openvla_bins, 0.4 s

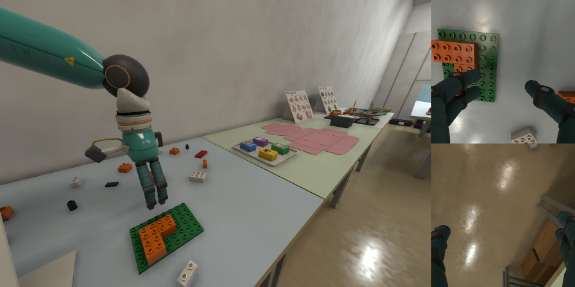R 501 52 -9, 0 93 38, -87 -19 45, 126, tips 0 -75 146, 12 74 147, -12 74 147. L -147 109 326, 3 94 34, -63 -25 74, 53, tips 0 36 146, 12 -35 147, -12 -35 147. Base. Head 22 22. Camera 293, 0 -92 -38

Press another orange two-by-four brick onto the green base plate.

128 128 128 128 128 128 255 128 128 128 128 128 128 128 128 128 105 99 186 130 121 126 155 128 130 128 128 126 128 128 126 128 128 128 128 128 128
